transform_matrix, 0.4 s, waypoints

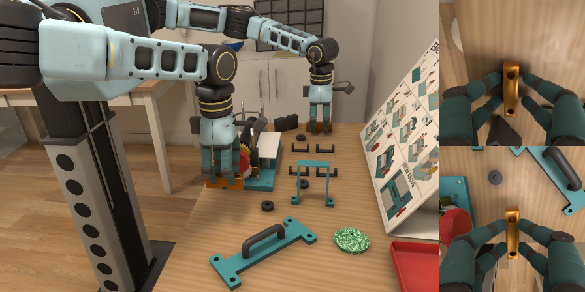R 384 -226 905, 0 1 -100, -1 -100 -1, 11, tips 19 -13 129, 19 14 130, -19 15 130, -19 -13 130. L 573 195 822, 0 0 -100, 0 -100 0, 27, tips 18 22 131, 19 -21 131, -19 -22 131, -19 22 131. Base. Camera 546 -757 1257, -26 85 -46, 96 24 -10
right matrix: 1.000 -0.010 0.002 0.384 -0.010 -1.000 0.005 -0.226 0.002 -0.005 -1.000 0.905; gripper: 0.011; thumb: 0.019 -0.013 0.129; index: 0.019 0.014 0.130; middle: -0.019 0.015 0.130; ring: -0.019 -0.013 0.130
left matrix: 1.000 0.000 -0.004 0.573 0.000 -1.000 0.001 0.195 -0.004 -0.001 -1.000 0.822; gripper: 0.027; thumb: 0.018 0.022 0.131; index: 0.019 -0.021 0.131; middle: -0.019 -0.022 0.131; ring: -0.019 0.022 0.131
base: 0.000 0.000 0.000

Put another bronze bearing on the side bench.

right matrix: 1.000 -0.010 0.004 0.382 -0.010 -1.000 0.000 -0.234 0.004 0.000 -1.000 0.835; gripper: 0.000; thumb: 0.019 0.012 0.116; index: 0.019 -0.024 0.104; middle: -0.019 -0.021 0.107; ring: -0.019 0.024 0.104
left matrix: 1.000 0.000 -0.004 0.574 0.000 -1.000 0.001 0.195 -0.004 -0.001 -1.000 0.821; index: 0.019 -0.022 0.131
